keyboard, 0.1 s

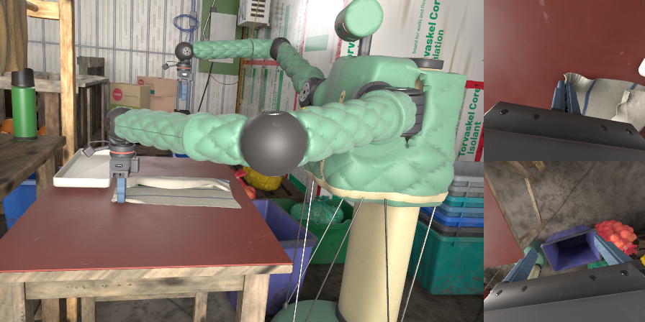R -272 150 1811, 0 100 0, -26 0 97, 110. L -302 373 989, 0 100 0, -16 0 99, 2. Base. Camera 386, 2 24 97, 100 -9 0

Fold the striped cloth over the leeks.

L> a1 r10 w5 x2
